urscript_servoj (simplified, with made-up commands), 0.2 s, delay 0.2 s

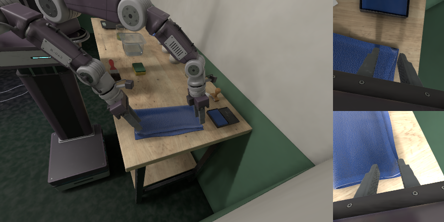R joints -59 80 46 0 18 -25, 404 380 55, 30 49 -82, 95 -17 24, 40. L joints 51 76 48 0 34 32, 444 662 53, 23 28 -93, 97 -15 19, 40. Torso joints 812. Camera 781 271 574, -58 36 -73, 37 92 15
right: servoj([-1.0246, 1.4020, 0.8106, 0.0046, 0.3103, -0.4413])
right: rq_move(163)
left: servoj([0.8892, 1.3295, 0.8450, -0.0016, 0.5930, 0.5633])
left: rq_move(162)
set_torso([0.812])

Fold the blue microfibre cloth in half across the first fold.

right: servoj([-0.9795, 1.1554, 0.9839, 0.0046, 0.5600, -0.4089])
left: servoj([0.8649, 1.1297, 1.0498, -0.0100, 0.6567, 0.3536])
